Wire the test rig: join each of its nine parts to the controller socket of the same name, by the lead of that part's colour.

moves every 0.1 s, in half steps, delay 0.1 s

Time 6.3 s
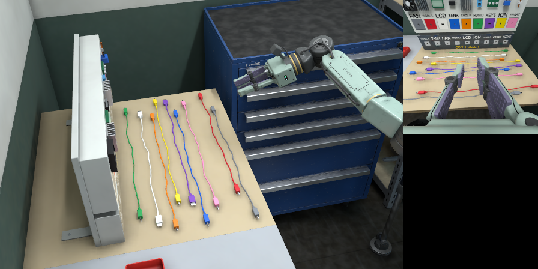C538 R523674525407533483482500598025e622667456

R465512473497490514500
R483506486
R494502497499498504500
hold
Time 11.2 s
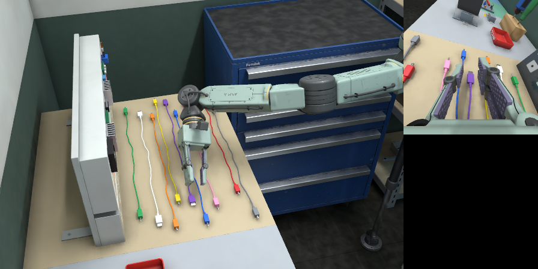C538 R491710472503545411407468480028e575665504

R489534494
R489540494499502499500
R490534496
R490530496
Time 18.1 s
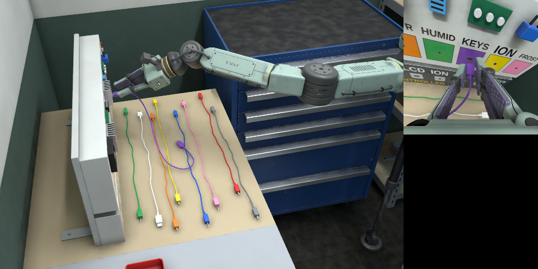C538 R435680540410544497483471594016e574659508

R486500497
hold
hold
hold
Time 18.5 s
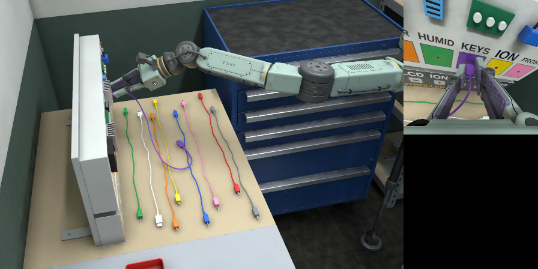C538 R433680539410544497483472594016e573660510

R496500499
R490502499
R483502497500500503500
R477504497
R473506496499500504500
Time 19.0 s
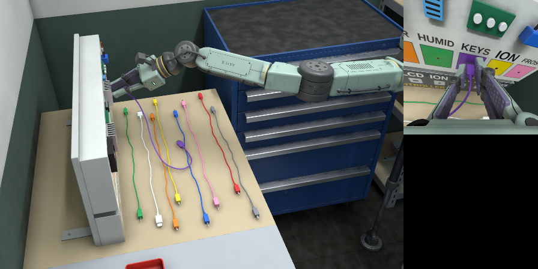C538 R432680539410544497483472594016e572660513

hold
hold
hold
hold
R493504499
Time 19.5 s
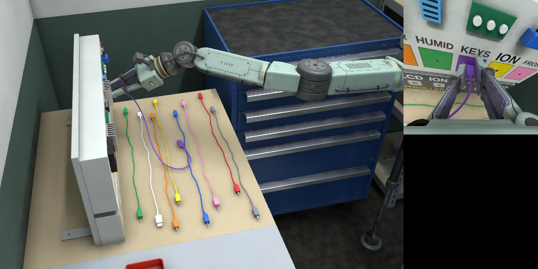C538 R431680539410544497483472595016e572660514

R500502500501500501500
R503502500
hold
hold
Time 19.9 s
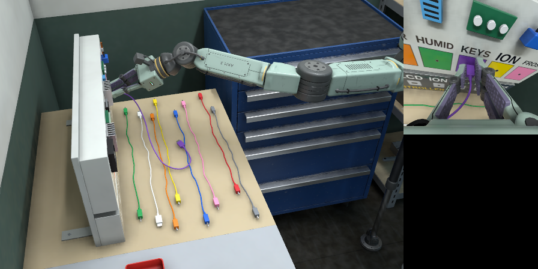C538 R431680539410543497483472595016e572660512

R501502501500500500510
hold
hold
hold
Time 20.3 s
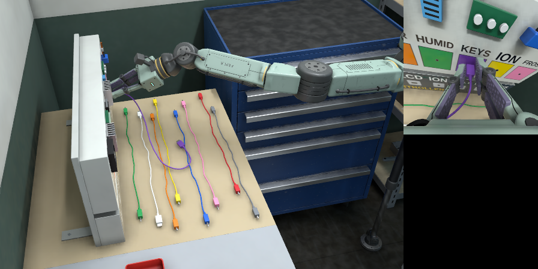C538 R431680539410543497483472594021e572660512

R504496499
R523482497
R544470499500504500500e526470446
R562470497500512500500
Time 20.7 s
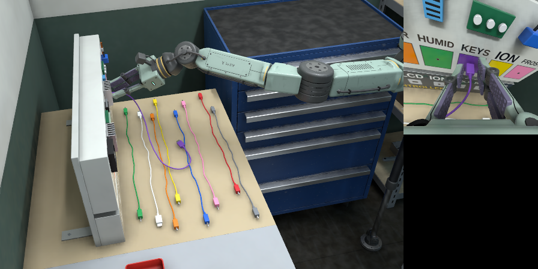C538 R433679539410543497484472595026e573659509

R572480496500522500500
R576492495500530500500
R574502495501536501500
R564516490503540500500
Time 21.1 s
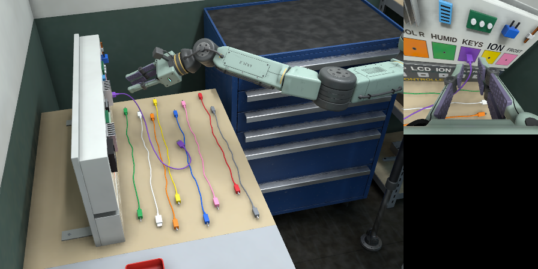C538 R450674538410542512500472596026e587656487

R555528485501540499500
R547538479501538501500
R538546473501538501500
R528554469501538501500
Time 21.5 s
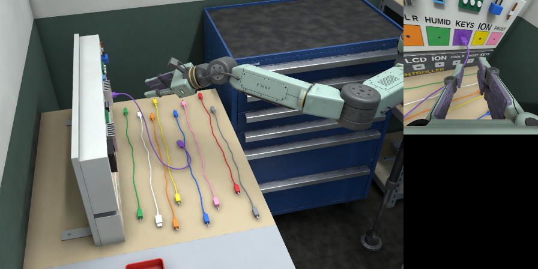C538 R460679535416542534523471593026e594661477

R524560468501540501500
R526566466503540500500
R527566465503540500500
R528564466501538501500
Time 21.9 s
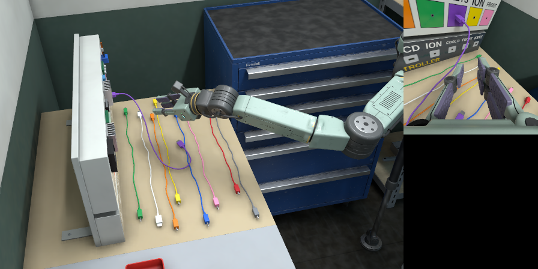C538 R467693527431541559551470581026e597685475

R531558469501536501500
R534554472501536501500
R535546476501532501500
R530532482501524501500
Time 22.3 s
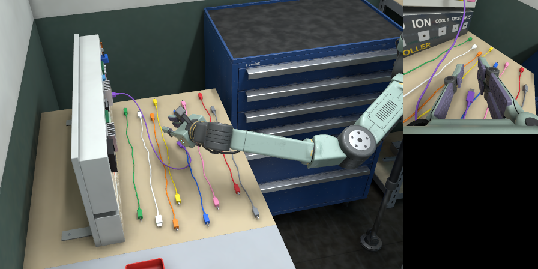C538 R473704521446539575569470566026e596692479

R523522486500518500500
R513512493
R503504497
hold
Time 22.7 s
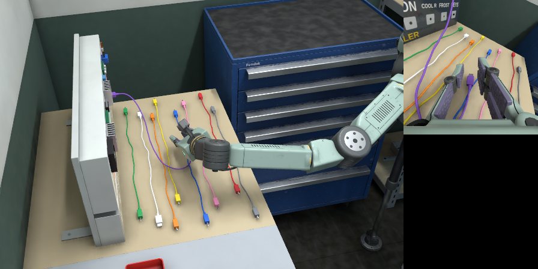C538 R478709518456538581577470556026e594694481

hold
R500514503501506493500
R500528506501512487500
R501534510501512487500
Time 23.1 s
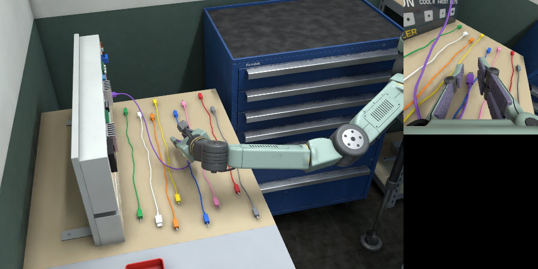C538 R478712519461539583578466552026e591692484

R504532510501508490500
R507530507501504493500
R507528504500502497500
R504520504
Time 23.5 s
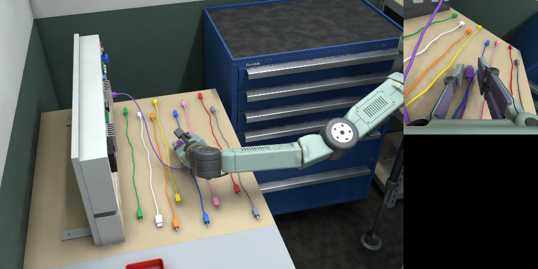C538 R479718520467540585578461549026e588692487

hold
R500500500
R500500500500500500474
R500500500
hold
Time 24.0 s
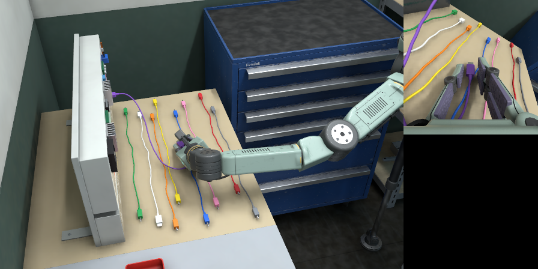C538 R479720521467541585578461549026e588693488

hold
hold
hold
hold
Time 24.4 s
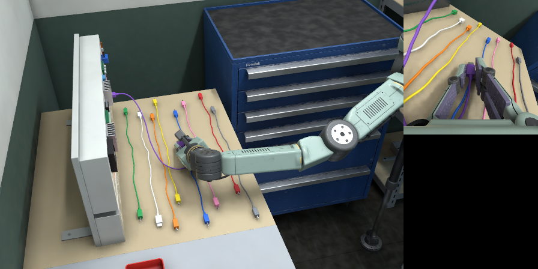C538 R479720521467541585578461549016e588693488

hold
hold
hold
R490474499500498500500
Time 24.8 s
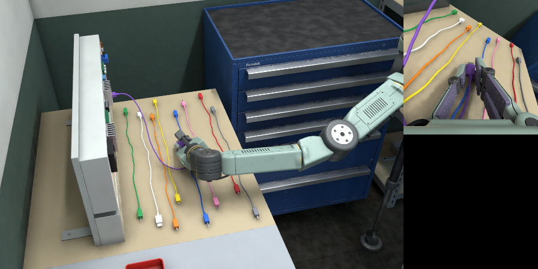C538 R479720521467541585578461549016e588693488

R479450501500494500500
R472438523497484503500
R467444547494472506500
R466450562496466507500
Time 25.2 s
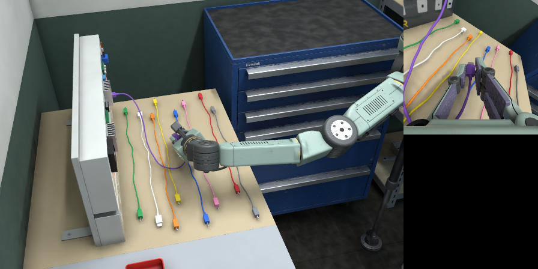C538 R475711522462541583576462553016e588690487

R466454568496464507500
R466458573494462508500
R466466573493462507500
R464472578494462506500
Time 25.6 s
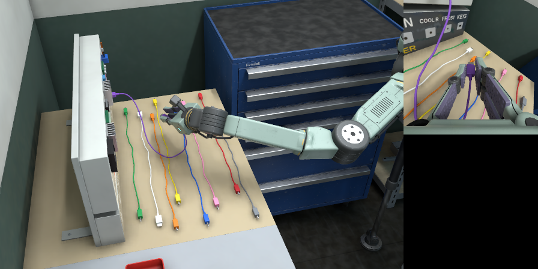C538 R468701536441542568561468573016e593688480

R464476578494462506500
R469480573494466506500
R473484569493470504500e467436538
R470486569492470503500e462480552
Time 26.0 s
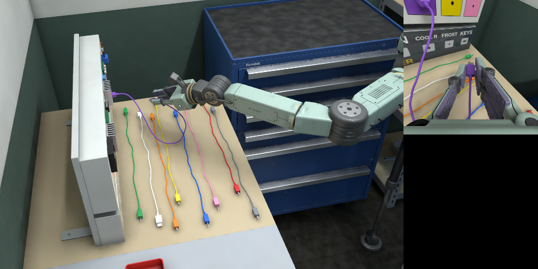C538 R460696554422542546539475589016e587668485

R464486572492466503500
R462486572493462504500e449494582
R463490565493462504500
R463502554492464503500
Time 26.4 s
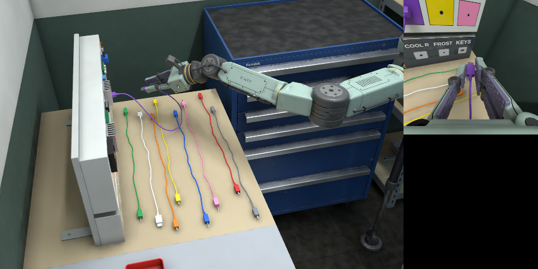C538 R454693567414543527519479596016e579667496

R463518539490466501500
R465532524490468501500
R466546508493468501500
R463554494494472500500
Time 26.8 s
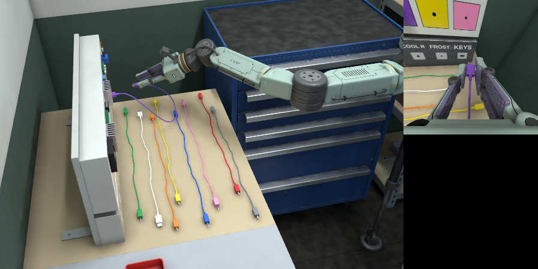C538 R446696576410543502496485599016e570669517

R456556490494478500500
R455546488494484500500
R459532490
R469518491
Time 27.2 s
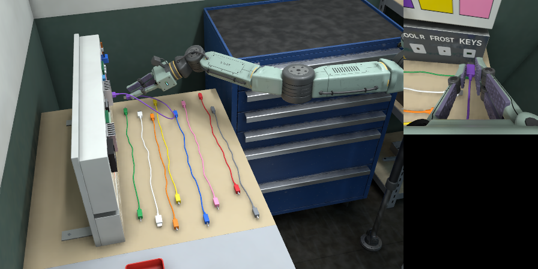C538 R437707575411542486479489597016e567675534

hold
hold
hold
hold
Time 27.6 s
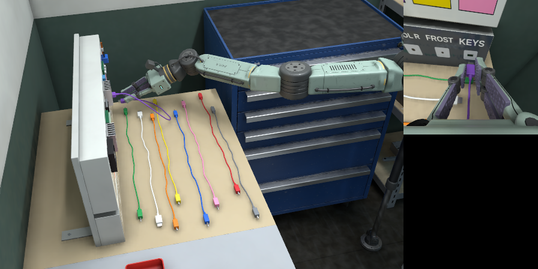C538 R433709574411542485478489597016e567677540

hold
R482498496496500499500
R468496493494500497500
R470498496496500499500
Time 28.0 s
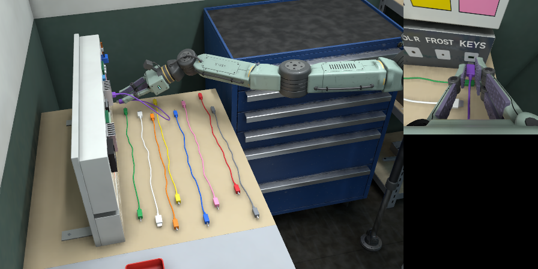C538 R430708573411543484478491597016e567677543

R483502497497500500500
R490506496
R496506496e511502551
R499502499e507498533
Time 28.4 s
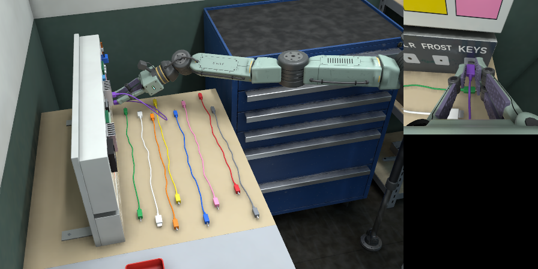C538 R427709573411543484478493597016e569677561

Re503498514
hold
hold
hold
hold
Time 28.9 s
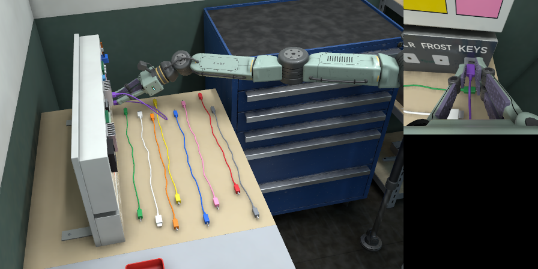C538 R427709573411543483478493597016e569677562

R499502496e503498508
Re503498511
R500502494
hold
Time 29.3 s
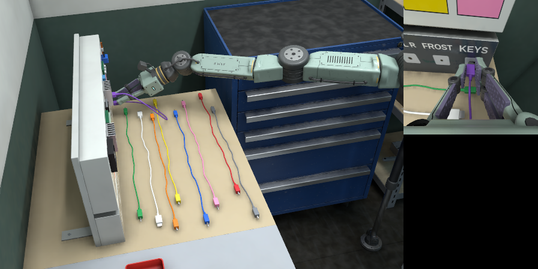C538 R427709572411543483478493597016e569677564

R499498499
hold
hold
R499488501500500503500e488512445
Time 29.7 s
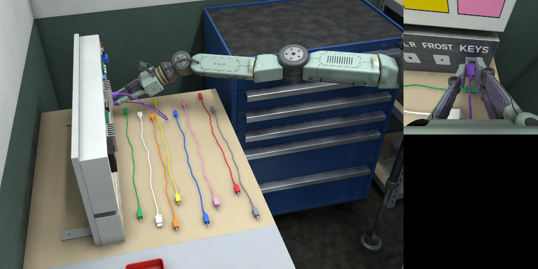C538 R427709572411543483478493597016e570676565

R510492504e482524391
R524502504e485520385
R530510504
R521506504
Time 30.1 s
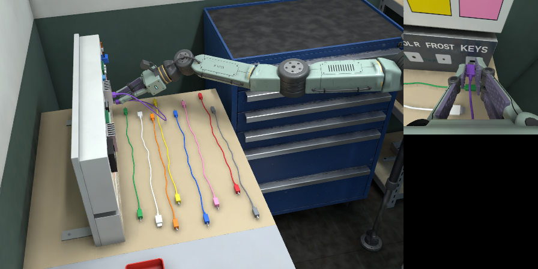C538 R430708572411542483478493597016e567679548

R510504501
hold
hold
R486498503497502497500
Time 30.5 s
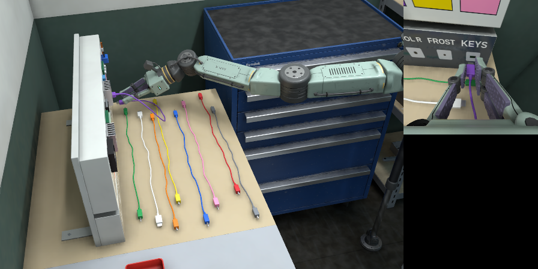C538 R432709573411542483478492597016e567680542

R473494504493502496500
R476496504
R487502501
R494504497
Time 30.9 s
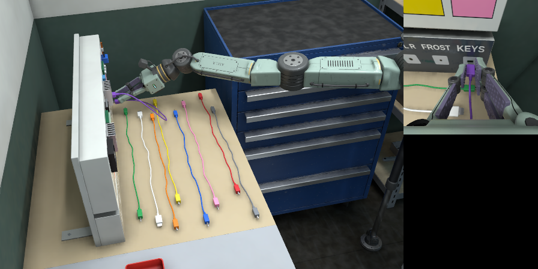C538 R427709573412544483479496598016e568677559

R497502497
R499500496
hold
hold
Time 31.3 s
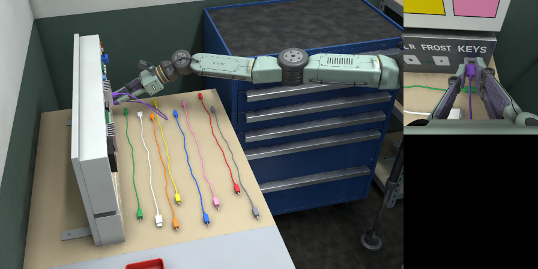C538 R427709573412543483479496598016e569677561

hold
R499500499
R497500497499500501500
hold
R499502499500500500500
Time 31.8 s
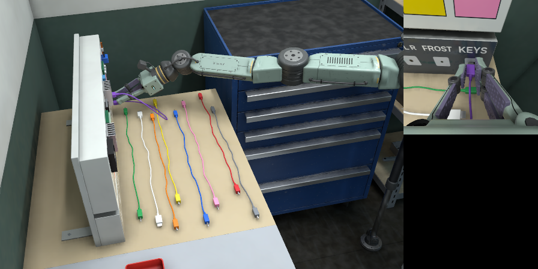C538 R427709572411543483479496598016e569677562

hold
hold
R504490504501500501500e489500441
R518496504500500500500e483498395
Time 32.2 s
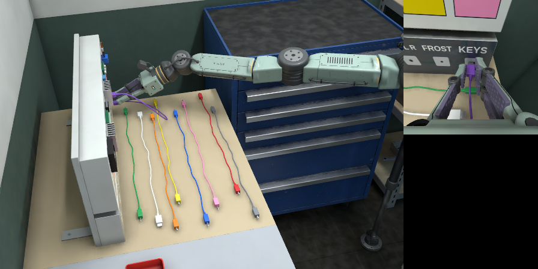C538 R427708573411542483479495598016e568677557

R528508500e489494404
R527510502e495492435
R517504503
hold
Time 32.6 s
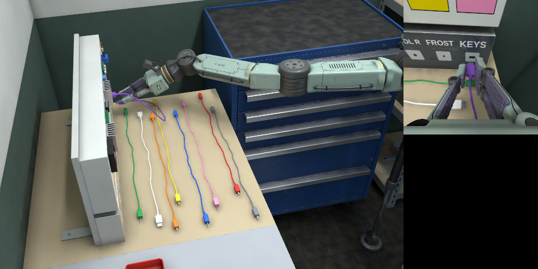C538 R432709573411543483479496598016e567676542

hold
hold
R484498501
R472494500503500500500
R476498501
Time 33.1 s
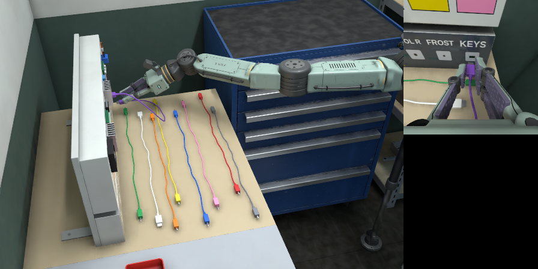C538 R430708573411543483479496598016e567676549

R486502500
R492504497
R496504496e507504541
Re506502525
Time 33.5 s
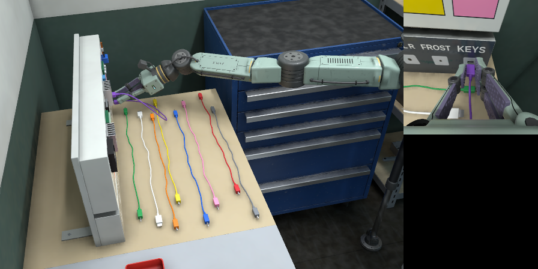C538 R427709573411543484479495598016e569677560

hold
R500500500
hold
hold
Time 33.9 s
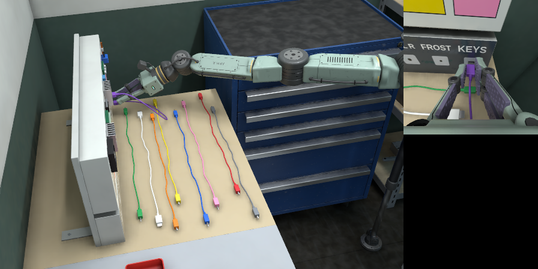C538 R427709573411543484479495598016e569677561

R500500497
R499500496e501500507
R499500496e503500511
hold
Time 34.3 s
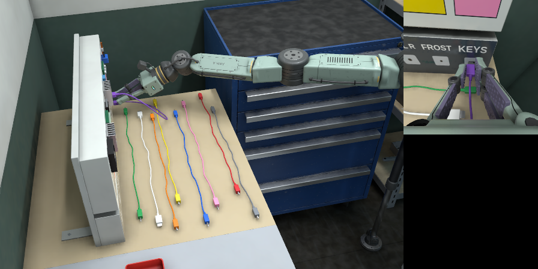C538 R427709572411543484479495598016e569677562

hold
R503494503e490496442
R517496503e484490390
R530508499e488486391
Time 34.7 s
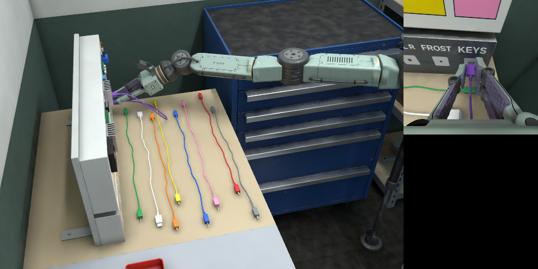C538 R427708573411543484479494598016e568677559

R525502503e496482431
R517504503
hold
hold
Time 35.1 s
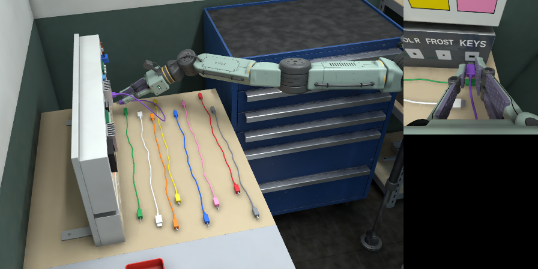C538 R432709573411543484479495598016e567674542

hold
hold
R499502501499504504500
R499502501496506507500
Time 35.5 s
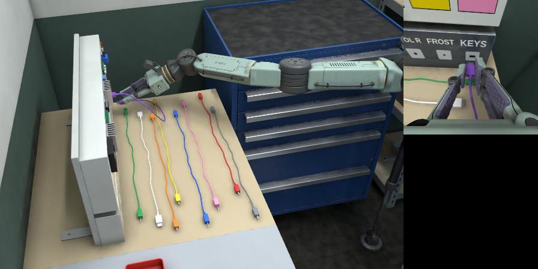C538 R432709573411543484479495598016e567674542

R499504499496508510500
R499504501496508510500
hold
R500500503499502501500
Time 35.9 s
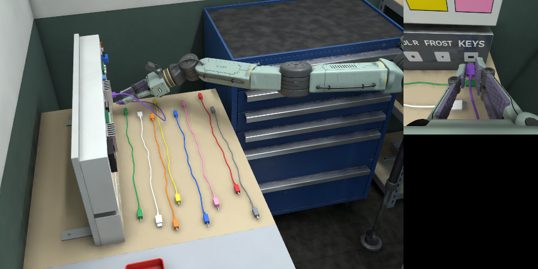C538 R432710573408537487485497599016e567675538

hold
hold
R489496497e497498520
R477492494e501496535
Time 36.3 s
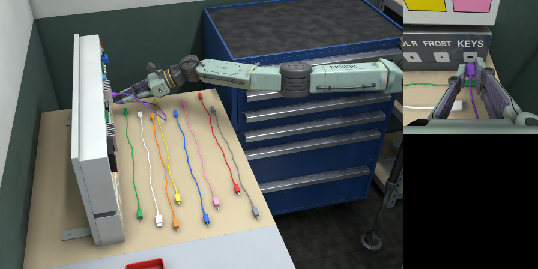C538 R431710573408536488486497599016e567675539

R480496497e501502535
R487504499
R489504497
R490500499
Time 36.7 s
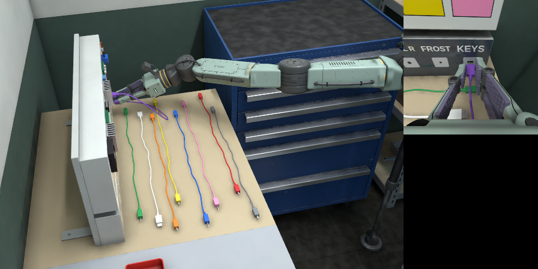C538 R427709573408537488486497599016e567676546

R493500499
hold
hold
R490500499
